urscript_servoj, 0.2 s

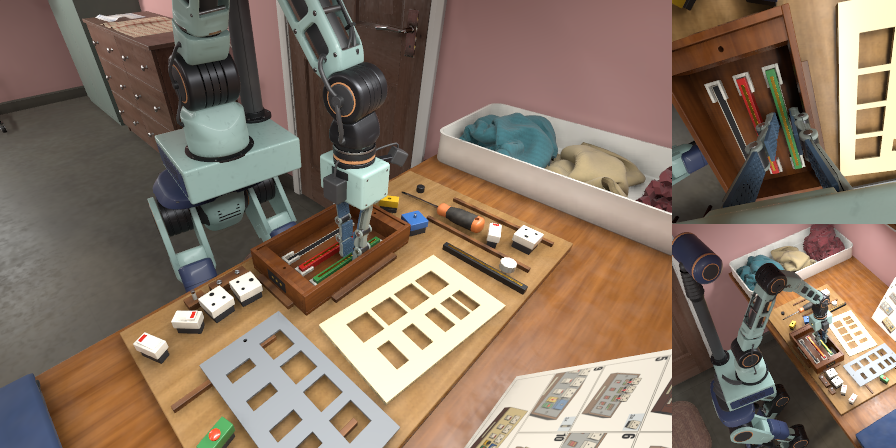R joints -3 21 11 125 -7 35 -79, 407 85 831, 0 0 -100, 99 13 0, 20. Torso joints 282. Base. Camera 802 -225 1278, -65 45 -61, 58 82 -1
servoj([-0.0492, 0.3709, 0.1936, 2.1774, -0.1205, 0.6027, -1.3742])
rq_move(219)
set_torso([0.282])
set_base([0.000, 0.000, 0.0000])

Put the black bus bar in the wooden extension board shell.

servoj([-0.0507, 0.3716, 0.1931, 2.1753, -0.1215, 0.6053, -1.3725])
rq_move(208)
set_base([0.000, 0.000, 0.0002])
